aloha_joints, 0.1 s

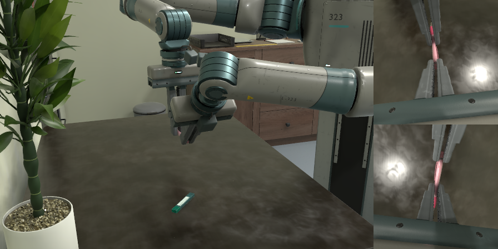R joints 113 66 -118 125 94 -80 7, 474 -360 83, 0 0 -100, 76 -64 0, 7. L joints 76 -10 -75 60 110 -77 -66, 523 -303 87, -46 -54 -70, -76 65 1, 7. Torso joints 570. Camera 1248 127 408, -81 -48 -32, -50 86 -3
[1.320, -0.174, -1.307, 1.039, 1.915, -1.351, -1.150, 0.05, 1.981, 1.149, -2.051, 2.189, 1.642, -1.389, 0.123, 0.06, 0.570]

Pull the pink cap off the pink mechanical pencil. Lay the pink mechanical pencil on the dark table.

[1.330, -0.159, -1.325, 1.044, 1.938, -1.344, -1.160, 0.00, 1.981, 1.148, -2.051, 2.188, 1.644, -1.390, 0.121, 0.00, 0.570]
